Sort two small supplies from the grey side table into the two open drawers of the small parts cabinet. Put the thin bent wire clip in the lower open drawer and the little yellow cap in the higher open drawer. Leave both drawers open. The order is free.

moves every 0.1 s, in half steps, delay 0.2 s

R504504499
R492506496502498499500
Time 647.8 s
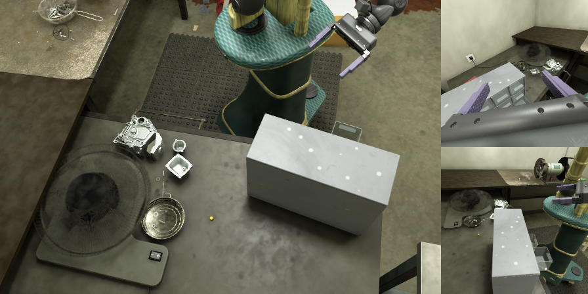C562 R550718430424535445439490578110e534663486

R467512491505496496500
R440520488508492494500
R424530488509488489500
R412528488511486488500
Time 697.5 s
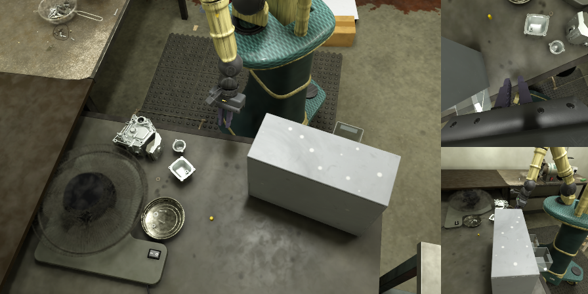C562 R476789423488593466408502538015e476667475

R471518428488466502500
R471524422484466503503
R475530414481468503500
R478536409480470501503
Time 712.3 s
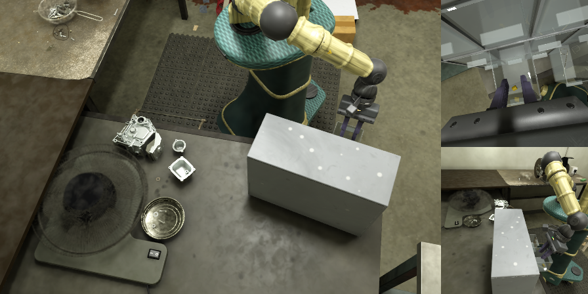C562 R576784408484591461408500539026e521694443

R528468552474488509500
R527470551474488509513
R526472549476488509500
R523474543480490507506
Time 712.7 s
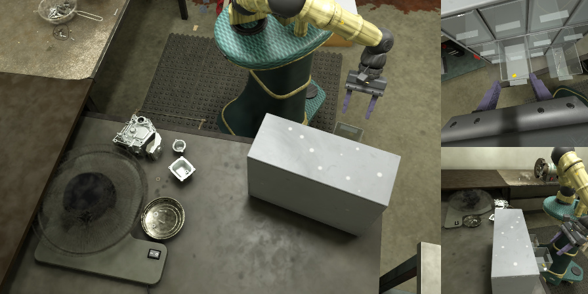C562 R581772420483584449406501533060e527685453

R519482531484492506500
R515488521488494505500
R511496509
hold
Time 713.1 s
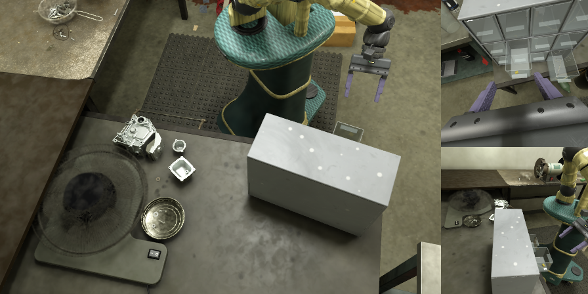C562 R586765431484573434403501525080e535680461

hold
hold
hold
hold
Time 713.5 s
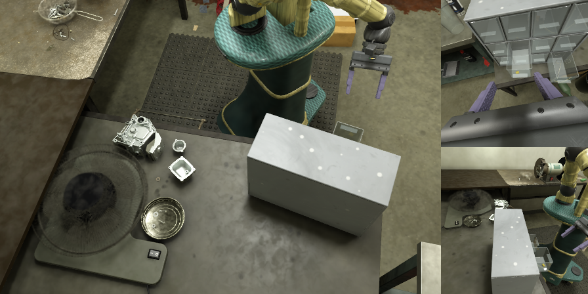C562 R587764433484570431403500523080e536680462

R506504500
hold
hold
R504502499
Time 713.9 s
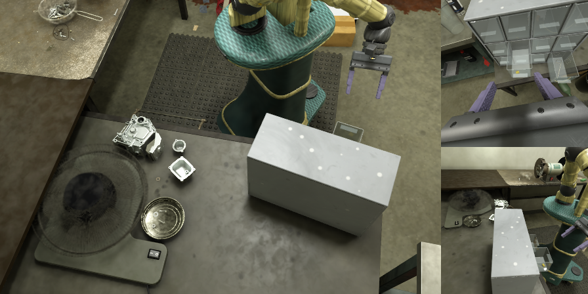C562 R587764433484571431403500523080e536680462

R506502500
R507504502
R520502514
R510502502500500500500
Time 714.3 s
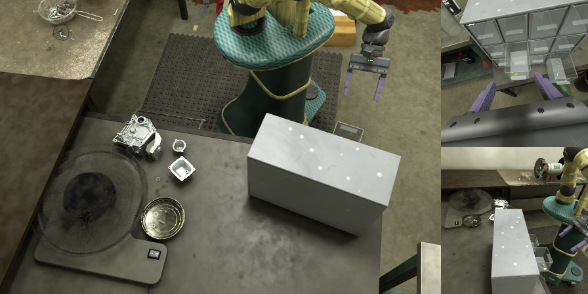C562 R585764431482571431403500525080e535680461

R490504485e478480508
R495504491500502500500e476480509
R507504502
hold
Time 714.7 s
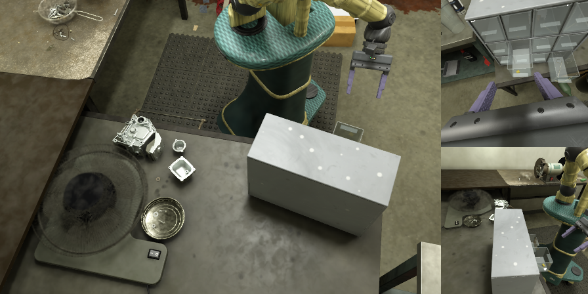C562 R587764433484571431403500522080e536680461

R499502496
hold
hold
hold
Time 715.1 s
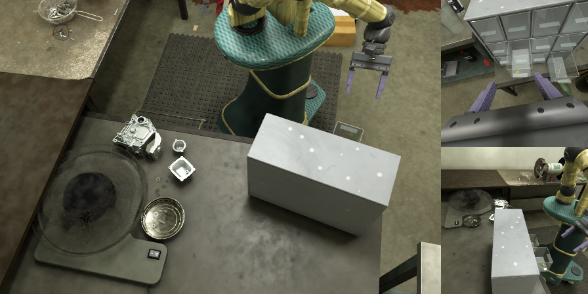C562 R587764433484571431403500523080e536680461

hold
hold
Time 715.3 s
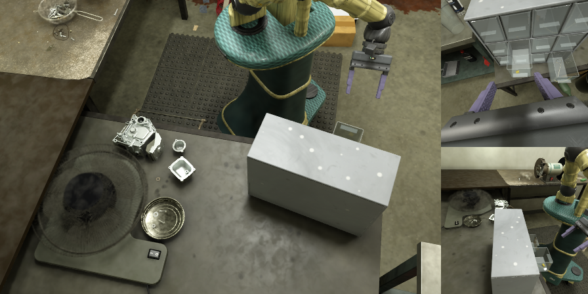C562 R587764433484570431403500523080e536680461

hold
hold
hold
hold
hold
hold
hold
hold
hold
hold
hold
hold
hold
hold
hold
hold
hold
hold
R503502497
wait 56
R506504500
hold
hold
hold
hold
hold
hold
hold
hold
hold
hold
hold
hold
hold
hold
hold
hold
hold
hold
hold
hold
hold
R503502497
hold
hold
hold
hold
hold
hold
hold
hold
hold
hold
hold
hold
hold
hold
hold
hold
hold
hold
hold
hold
hold
hold
hold
hold
hold
hold
hold
hold
hold
hold
hold
hold
hold
hold
hold
hold
hold
hold
hold
done
